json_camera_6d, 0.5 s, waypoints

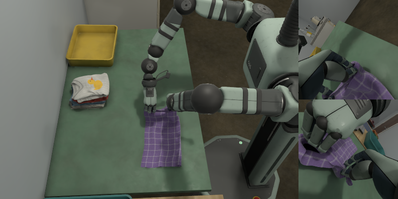R 13 45 1330, -1 65 76, 2 76 -65, 0, tips 13 34 105, 19 47 105, 1 43 106, -11 39 102. L 112 40 1335, -1 61 80, 4 80 -60, 0, tips 20 -35 103, 17 -44 105, 3 -36 104, -11 -38 102. Base. Camera 1920, -1 -62 -79
{"right": {"position": [0.013, 0.045, 1.330], "rotation": [1.000, -0.011, 0.017, 0.019, 0.760, -0.649], "gripper": 0.000, "thumb": [0.013, 0.034, 0.105], "index": [0.019, 0.047, 0.105], "middle": [0.001, 0.043, 0.106], "ring": [-0.011, 0.039, 0.102]}, "left": {"position": [0.112, 0.040, 1.335], "rotation": [0.999, -0.028, 0.028, 0.039, 0.796, -0.604], "gripper": 0.000, "thumb": [0.020, -0.035, 0.103], "index": [0.017, -0.044, 0.105], "middle": [0.003, -0.036, 0.104], "ring": [-0.011, -0.038, 0.102]}, "base": [0.000, 0.000, 0.000]}

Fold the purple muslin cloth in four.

{"right": {"position": [0.013, 0.074, 1.291], "rotation": [1.000, -0.011, 0.018, 0.020, 0.761, -0.648], "gripper": 0.000, "thumb": [0.017, 0.066, 0.086], "index": [0.016, 0.031, 0.097], "middle": [0.004, 0.033, 0.100], "ring": [-0.011, 0.040, 0.102]}, "left": {"position": [0.113, 0.069, 1.295], "rotation": [0.999, -0.028, 0.028, 0.039, 0.796, -0.604], "gripper": 0.000, "thumb": [0.017, -0.060, 0.088], "index": [0.016, -0.026, 0.096], "middle": [0.004, -0.030, 0.100], "ring": [-0.011, -0.038, 0.102]}, "base": [0.000, 0.000, 0.000]}
